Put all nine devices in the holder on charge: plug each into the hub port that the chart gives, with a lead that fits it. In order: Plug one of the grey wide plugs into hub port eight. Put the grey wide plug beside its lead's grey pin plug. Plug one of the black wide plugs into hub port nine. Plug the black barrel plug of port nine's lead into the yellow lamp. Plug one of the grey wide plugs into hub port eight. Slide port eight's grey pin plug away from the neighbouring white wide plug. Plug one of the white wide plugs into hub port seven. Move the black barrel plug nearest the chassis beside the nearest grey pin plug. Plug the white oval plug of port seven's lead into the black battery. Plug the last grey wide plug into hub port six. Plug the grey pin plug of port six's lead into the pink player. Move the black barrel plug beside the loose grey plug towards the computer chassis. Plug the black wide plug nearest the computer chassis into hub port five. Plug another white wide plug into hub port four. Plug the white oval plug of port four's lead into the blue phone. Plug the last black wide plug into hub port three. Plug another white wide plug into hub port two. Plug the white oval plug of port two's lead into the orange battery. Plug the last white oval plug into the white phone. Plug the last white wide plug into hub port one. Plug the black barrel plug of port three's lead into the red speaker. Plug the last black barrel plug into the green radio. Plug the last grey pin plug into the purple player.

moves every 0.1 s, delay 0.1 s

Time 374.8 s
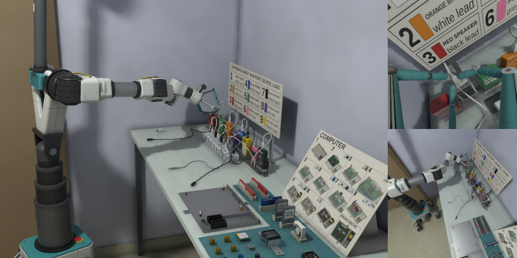C518 R542669842586547519471576442025t500482667i517511668m485509668e459618740

R490494498
R488492497
R486491497
R484490496
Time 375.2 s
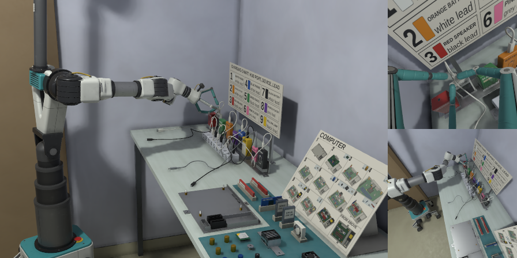C518 R539668841586547519471576442024t500482667i516509668m485509668e461616739

R482489497
R482484498
R482479499
R474476501499501504500
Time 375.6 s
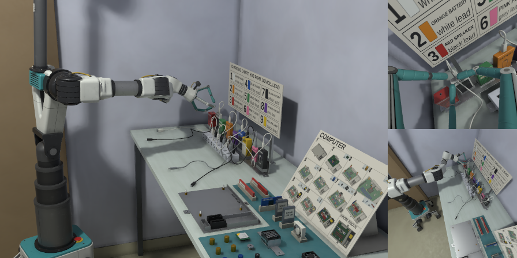C518 R534664840586547519471576442024t500482667i516509668m484509668e462614737

R464478503498501509500e499481503
R457487505497500515500
R456497506496500519500
R460506506495500521500
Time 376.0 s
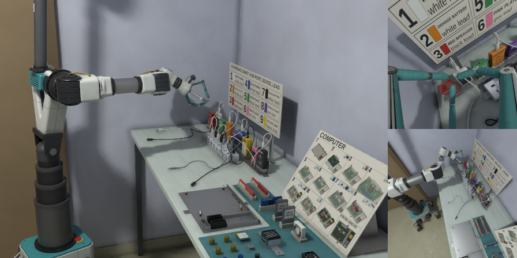C518 R524658841582554518465573441024t500482667i516509668m484509668e462609737

R463512506494500523500
R466515506494500523500
R468517506494500523500
R470519505495500523500
